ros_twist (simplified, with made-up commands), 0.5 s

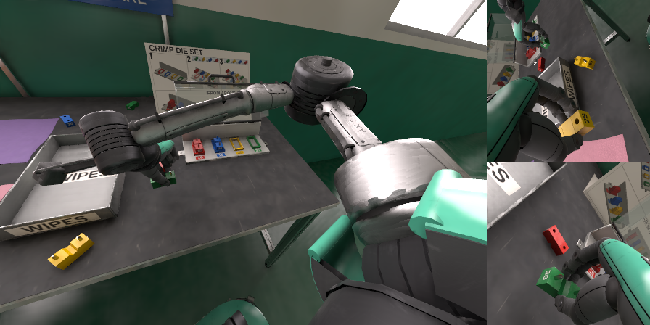R 487 -96 67, -6 -25 -97, 97 -24 0, 18, tips 15 31 124, 24 63 125, 7 64 125, -10 42 57, -22 41 51. L 468 301 134, 26 -2 -97, 9 100 0, 18, tips 15 -30 124, 25 -62 125, 5 -62 125, -11 -43 56, -22 -42 51. Base. Head -37 33. Camera 173 -54 407, 52 -51 -68, -59 -79 14

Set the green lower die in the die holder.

right_twist: {linear: {x: 0.013, y: -0.141, z: 0.005}, angular: {x: 0.01, y: -0.01, z: 0.62}}
right_gripper: {position: 0.003}
right_thumb: {thumb_x: 0.000, thumb_y: 0.000, thumb_z: 0.000}
right_index: {index_x: 0.000, index_y: 0.000, index_z: 0.000}
right_middle: {middle_x: 0.000, middle_y: 0.000, middle_z: 0.000}
right_ring: {ring_x: 0.000, ring_y: 0.000, ring_z: 0.000}
right_little: {little_x: 0.000, little_y: 0.000, little_z: 0.000}
left_twist: {linear: {x: 0.000, y: 0.000, z: 0.000}, angular: {x: 0.00, y: 0.00, z: 0.00}}
left_gripper: {position: 0.003}
left_thumb: {thumb_x: 0.000, thumb_y: 0.000, thumb_z: 0.000}
left_index: {index_x: 0.000, index_y: 0.000, index_z: 0.000}
left_middle: {middle_x: 0.000, middle_y: 0.000, middle_z: 0.000}
left_ring: {ring_x: 0.000, ring_y: 0.000, ring_z: 0.000}
left_little: {little_x: 0.000, little_y: 0.000, little_z: 0.000}
cmd_vel: {linear: {x: 0.000, y: 0.000}, angular: {z: 0.000}}
head: {pan: 0.00, tilt: 0.00}
